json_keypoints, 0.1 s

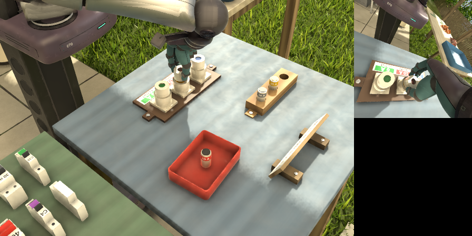R 457 72 68, 0 0 -100, -90 44 0, 27, tips 15 26 124, 24 68 125, 6 68 125, -10 42 56, -22 41 51. Camera 937 -513 659, -46 54 -71, 79 62 -5
{"arm": {"points": [456.4, 72.8, 187.7, 477.8, 61.9, 67.8, 435.5, 82.6, 67.6], "thumb": [15.1, 26.0, 123.9], "index": [23.8, 68.0, 125.0], "middle": [5.6, 68.1, 125.0], "ring": [-10.3, 42.1, 56.2], "little": [-21.8, 41.4, 51.2]}}

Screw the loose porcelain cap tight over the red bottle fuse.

{"arm": {"points": [456.7, 73.0, 188.2, 466.0, 59.1, 68.2, 447.2, 85.6, 68.1], "thumb": [17.7, 49.6, 116.0], "index": [22.7, 57.5, 122.2], "middle": [5.5, 56.6, 120.9], "ring": [-10.5, 42.2, 55.8], "little": [-21.4, 41.5, 51.3]}}
